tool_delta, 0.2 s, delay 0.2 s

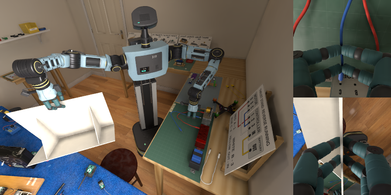R -456 409 494, -5 99 16, -28 -17 94, 0, tips 19 -6 130, 19 6 130, -19 6 130, -19 -6 130. L 282 778 718, 4 100 -2, 42 0 91, 0, tips 19 5 110, 19 -7 110, -19 -7 110, -19 6 111. Base. Camera 800, -5 62 78, 100 8 0

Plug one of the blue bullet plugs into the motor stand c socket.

R500500499t500525484i500459459m500458457r500541462 L486499503500500499500t500496497i500506496m500506496r500494496 B500500500
